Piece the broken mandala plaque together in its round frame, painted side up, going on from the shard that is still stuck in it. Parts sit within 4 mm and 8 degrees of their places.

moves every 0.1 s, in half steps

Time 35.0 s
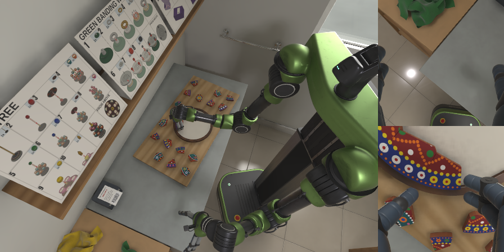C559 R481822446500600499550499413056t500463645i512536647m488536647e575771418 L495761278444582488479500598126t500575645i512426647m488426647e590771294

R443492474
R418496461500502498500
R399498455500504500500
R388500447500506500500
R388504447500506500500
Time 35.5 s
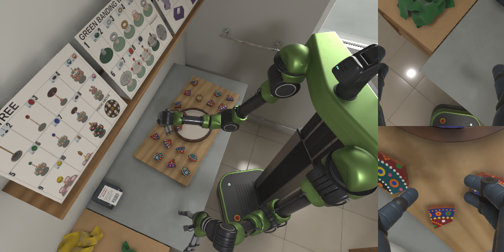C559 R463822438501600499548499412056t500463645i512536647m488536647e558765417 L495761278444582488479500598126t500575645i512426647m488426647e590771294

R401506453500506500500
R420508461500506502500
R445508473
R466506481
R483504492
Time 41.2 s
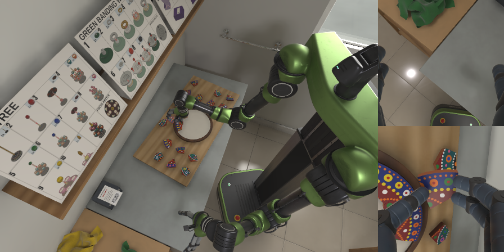C559 R475813453447583516425445537028t500477645i512523647m488520647e572770424 L495761278444582488479500598126t500575645i512426647m488426647e590771294

R533500524462566509500
R533502524463566507500
R533500524463566507500
R533502524463566505500
R533502524463566503500
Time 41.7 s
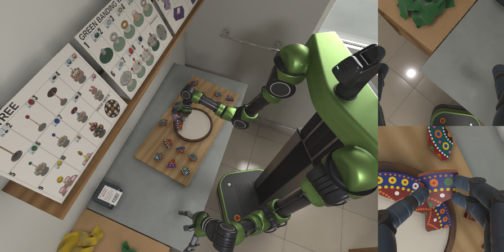C559 R482813459452586518458459581028t500477645i512523647m488520647e578771426 L495761278444582488479500598126t500575645i512426647m488426647e590771294

R531504524464566501500
R531504524464568499500
R531506524466568498500
R529504524466568496500
R529506524469568494500
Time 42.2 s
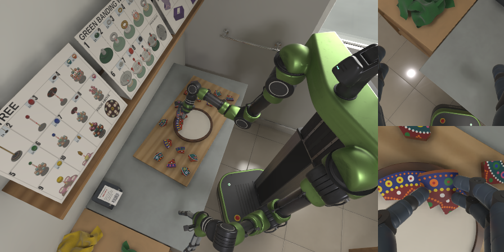C559 R488815464461591517500482598028t500477645i512523647m488520647e582772427 L495761278444582488479500598126t500575645i512426647m488426647e590771294

R529506524471570492500
R529508522471570490500
R529508522473570490500
R529508522473570488500
R529510524476570487500
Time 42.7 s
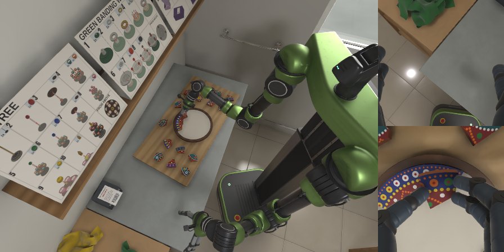C559 R494817470478597512555502584028t500477645i512523647m488520647e585773426 L495761278444582488479500598126t500575645i512426647m488426647e590771294

R529510524478572485500
R529510524480572485500
R527510522482570484500
R524510519486562486500
R520510517490550487500
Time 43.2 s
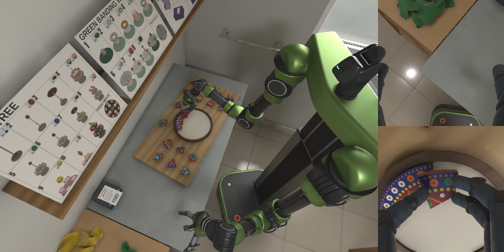C559 R500820475494600503590504544028t500477645i512523647m488520647e586773427 L495761278444582488479500598126t500575645i512426647m488426647e590771294

R515508512493536489500
R511504507495524491500
hold
hold
hold
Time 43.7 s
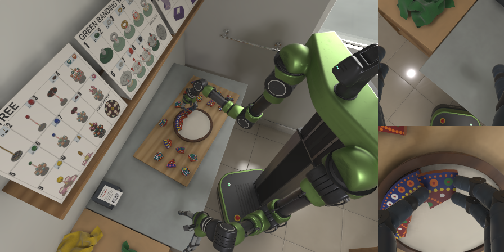C559 R502821477501600500596499527028t500477645i512523647m488520647e586773427 L495761278444582488479500598126t500575645i512426647m488426647e590771294

hold
R502504498
R504512499
R504516499
R502516498
R500514500
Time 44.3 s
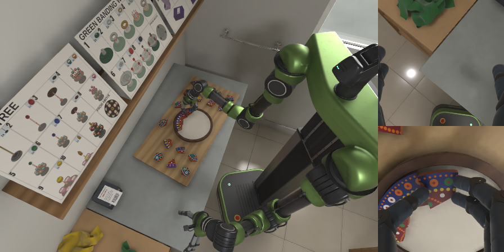C559 R503824477501600500596499527028t500477645i512523647m488520647e586773427 L495761278444582488479500598126t500575645i512426647m488426647e590771294

R500510500
R498506502
R498504502
R498502502
R500502502
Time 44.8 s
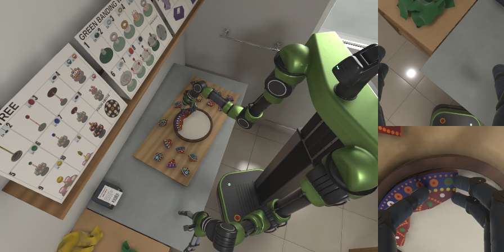C559 R502826477501600500596499527028t500477645i512523647m488520647e586773427 L495761278444582488479500598126t500575645i512426647m488426647e590771294

hold
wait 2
R502496498
R502492498t500502499i500498499m500500499
R502486498t500490500i500509500m500512500
R504480501t500482500i500517500m500521500
